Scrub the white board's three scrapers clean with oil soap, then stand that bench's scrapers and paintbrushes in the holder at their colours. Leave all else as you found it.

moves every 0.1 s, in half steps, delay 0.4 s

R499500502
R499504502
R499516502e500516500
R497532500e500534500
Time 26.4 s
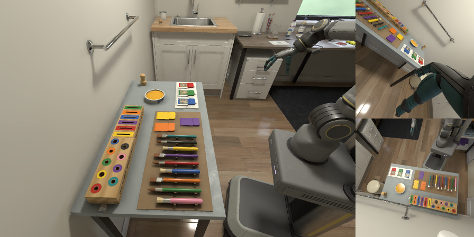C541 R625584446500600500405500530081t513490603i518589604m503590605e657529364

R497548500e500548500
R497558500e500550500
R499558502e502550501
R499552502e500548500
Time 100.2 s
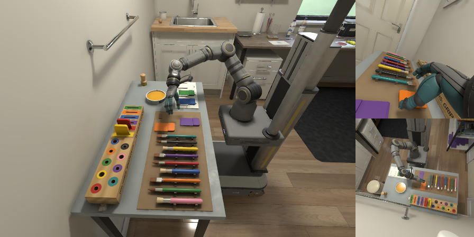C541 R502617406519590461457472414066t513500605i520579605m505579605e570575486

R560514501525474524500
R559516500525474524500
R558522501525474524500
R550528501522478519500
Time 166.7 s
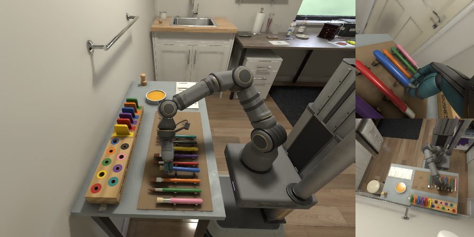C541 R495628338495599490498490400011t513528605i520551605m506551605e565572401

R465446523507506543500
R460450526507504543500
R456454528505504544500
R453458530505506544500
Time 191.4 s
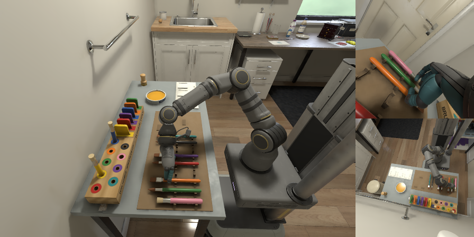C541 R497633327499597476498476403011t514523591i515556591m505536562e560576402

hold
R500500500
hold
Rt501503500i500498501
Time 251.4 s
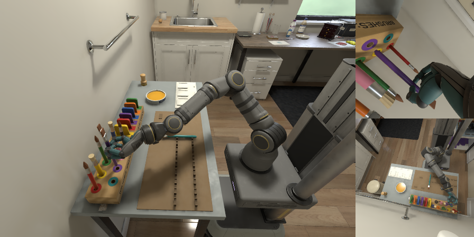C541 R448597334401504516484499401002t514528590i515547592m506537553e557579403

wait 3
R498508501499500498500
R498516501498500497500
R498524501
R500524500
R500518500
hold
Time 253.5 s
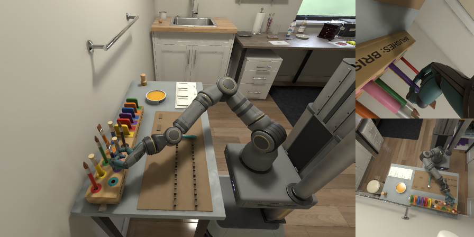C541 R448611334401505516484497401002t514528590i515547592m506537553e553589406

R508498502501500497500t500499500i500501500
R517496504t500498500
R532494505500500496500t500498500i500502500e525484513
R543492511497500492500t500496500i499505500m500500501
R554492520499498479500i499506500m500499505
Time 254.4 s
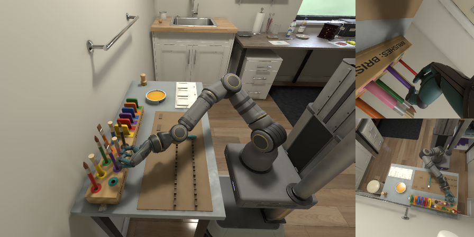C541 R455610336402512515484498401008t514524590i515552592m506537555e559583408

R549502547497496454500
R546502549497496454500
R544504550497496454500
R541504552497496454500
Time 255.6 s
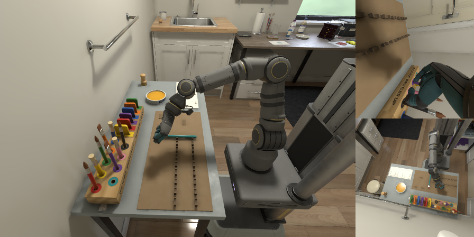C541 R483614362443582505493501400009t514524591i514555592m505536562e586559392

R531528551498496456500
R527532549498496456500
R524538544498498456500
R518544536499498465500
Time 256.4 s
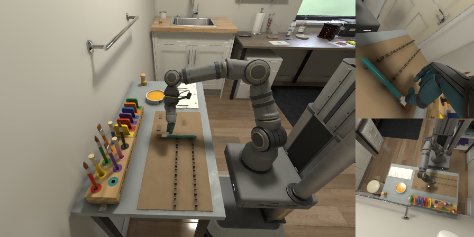C541 R496626380494600500498500400009t514524591i514555592m505536562e573567400

hold
hold
hold
R498520501t500499500i500502500
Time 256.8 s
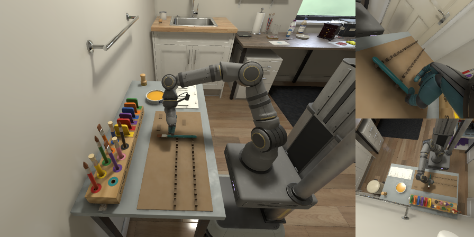C541 R498630382500600500498500400009t514524591i514555592m505536562e571569402

R498540501
R497548499
R499540498
R500526500
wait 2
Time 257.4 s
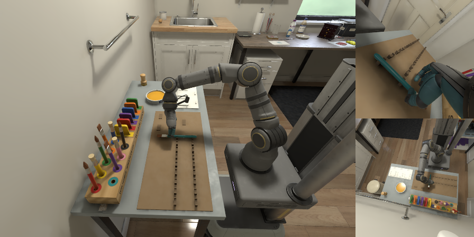C541 R497635382500600500498500400011t514523591i514556592m505536562e570570403

hold
Rt500503500i500497500
Rt500505500i500495500
Ri500494500
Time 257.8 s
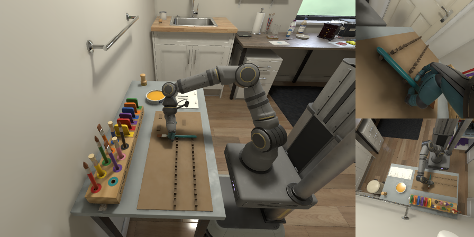C541 R497639382500600500498500400011t514523591i514557592m505536562e570571404

Ri501494500
Ri501494500
Ri501494499
Rt500498499i500498499
Rt501501498i501497497m500500499
Rt501504497i501495496m500500497
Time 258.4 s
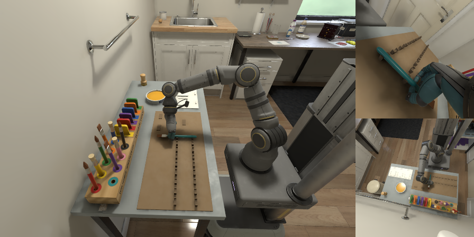C541 R497638382500600500498500400003t514527591i515550592m505536562e570571404

Rt501505497i501494496
R501496502t501506498i501493497m500500497
R500482500m501500497
R499464498i501493497
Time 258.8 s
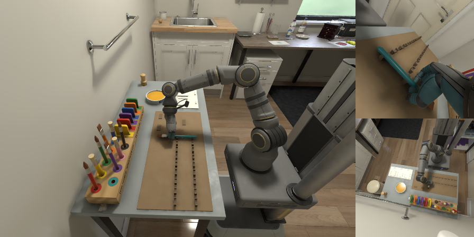C541 R497638382500600500498500400004t514526590i515549592m505536562e570571404

R496450493500500504500i501493497m500500497
R492442488501500509500
R489434479500500522500t500506498m500500497
R485430469500500533500
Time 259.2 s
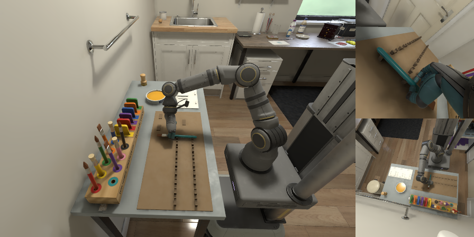C541 R497637382500600500498500400001t515528590i516547591m505536557e570570403

R481430460500500540500
R475432454501500545500m500501499
R469438449501500545500
R466444444501500545500
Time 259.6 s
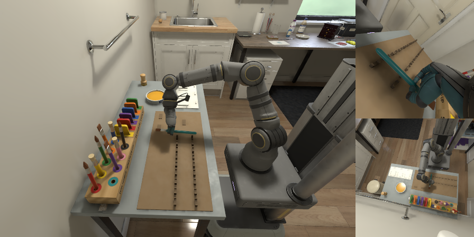C541 R495625379491600500498500400001t515528590i515547592m505536554e575565399

R462450439501500545500e528484477
R461456437501500545500
R460460435499500546500
R458464435498500544500
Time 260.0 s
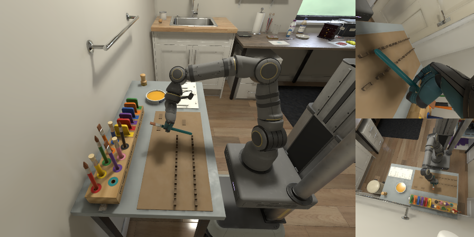C541 R490613370463593501498500400002t514528590i515547592m506537553e583559392

R455466434498500544500
R454470432501500545500
R453474431501500545500
R451476432501500545500
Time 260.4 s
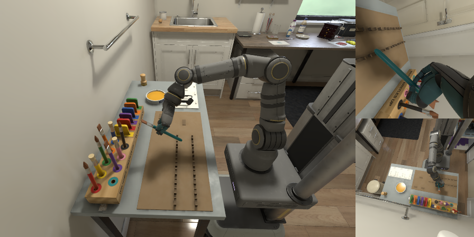C541 R482604358438578501498500400002t514528590i515547592m506537553e587558390

R448480434501500545500
R446482435500500548500
R443486434499500546500
R440488434501500545500
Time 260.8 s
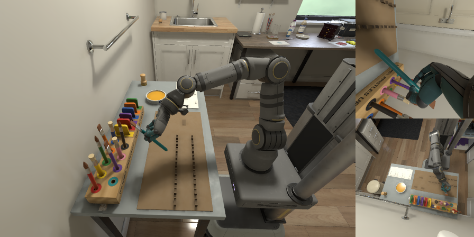C541 R474599347420560501498499400002t514528590i515547592m506537553e585559392

R438492438501500545500
R436496442499500543500
R437500455498500534500
R445506467501500523500
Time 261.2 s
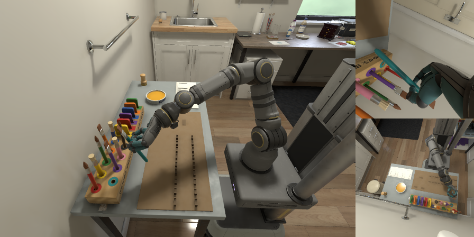C541 R463594334406535501498499400002t514528590i515547592m506537553e574565398

R465516482501500513500e459536491
R486524493e479520497
R497524499
R500520500
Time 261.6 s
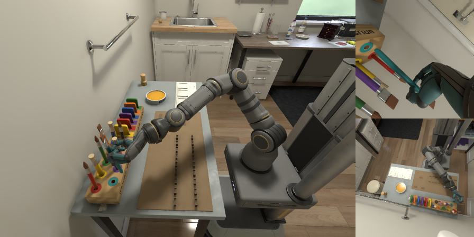C541 R450592323400507502498498400002t514528590i515547592m506537553e554580401

R500512500
R500506500
hold
hold
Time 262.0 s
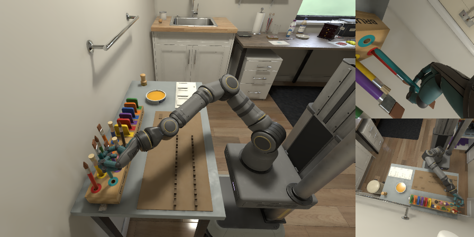C541 R447595321400503502498499400002t514528590i515547592m506537553e551584401

hold
R501504502
R499512503498500501500
R499520503
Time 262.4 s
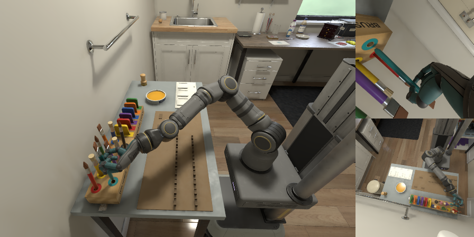C541 R447597321400503502498499400002t514528590i515547592m506537553e551584401

R498524501
R500516500
R500508500
hold
hold
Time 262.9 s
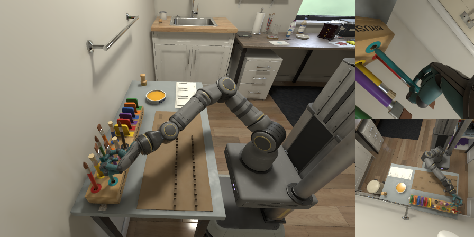C541 R447600322400503502498498400002t514528590i515547592m506537553e550587402

hold
R500518500
R500536500
R500548500
R500546500
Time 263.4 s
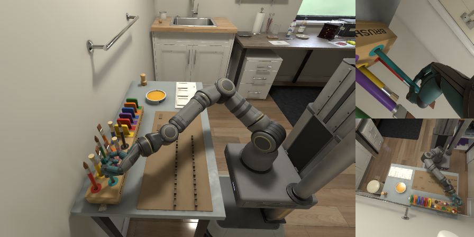C541 R447601321400503502498498400002t514528590i515547592m506537553e549588402

R501532502
hold
hold
hold
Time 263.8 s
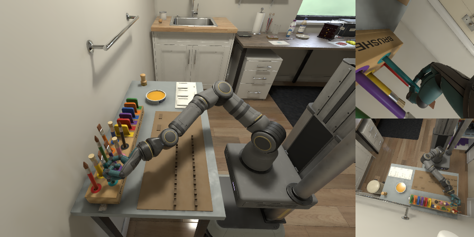C541 R447609321400503502498498400002t514528590i515547592m506537553e547593404

Rt501504498i501495497
Rt500502499i500498499
Rt500499500i500501500
Rt500499500
Rt500498500i500502500
Rt500497500i500502500
Rt500495501i499506499m500500501
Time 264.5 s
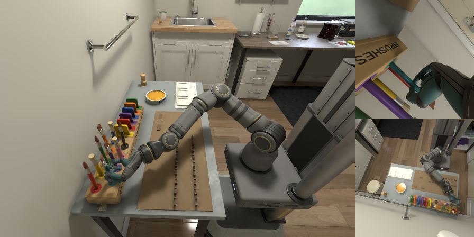C541 R447611321400503502498498400002t514527590i515547592m506537553e547594404

Rt500497500m500499505
Rt501500500i499504500m500499506
Rt500502500m500499506
R503498501m500500505
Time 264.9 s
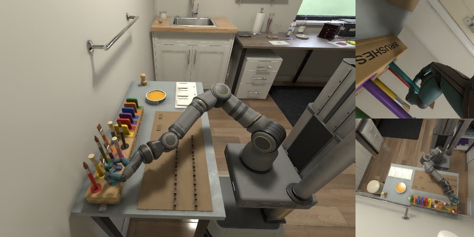C541 R447611321400503502498498400007t514525590i515550592m506537553e547594404

R523496499e512496511
R552488500e526482519
R581478500
R597470499
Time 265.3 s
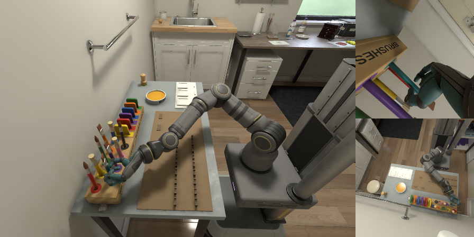C541 R447611321400503502498498400010t515523590i514555592m506536559e547594404

R602464498
R597460499e567446516
R578462499
R555468500
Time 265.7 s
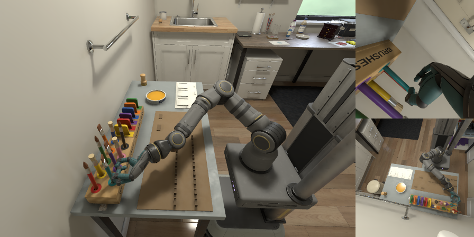C541 R456609321400503502498498400009t514524591i514555592m506536562e551591407

R531480499
hold
hold
hold
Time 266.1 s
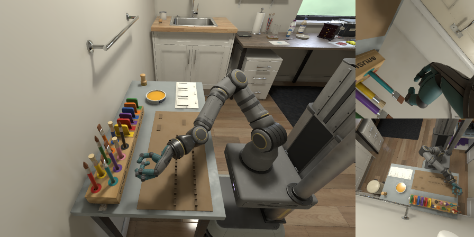C541 R475601321400503502498498400009t514524591i514555592m506536562e566579410

hold
hold
hold
hold
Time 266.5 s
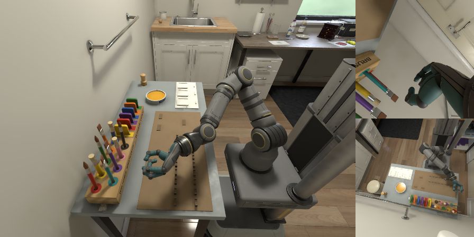C541 R477599321400503502498498400009t514524591i514555592m506536562e567578410

hold
hold
hold
hold
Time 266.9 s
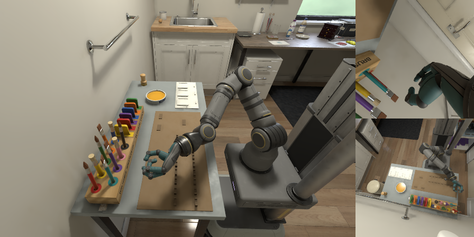C541 R477599321400503502498498400009t514524591i514555592m506536562e567578410

hold
hold
hold
hold
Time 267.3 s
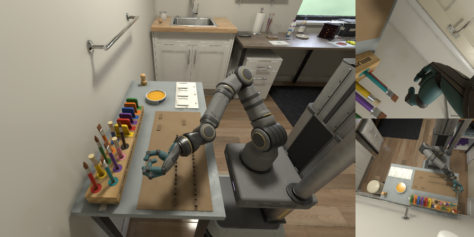C541 R477599321400503502498498400009t514524591i514555592m506536562e567578410

done
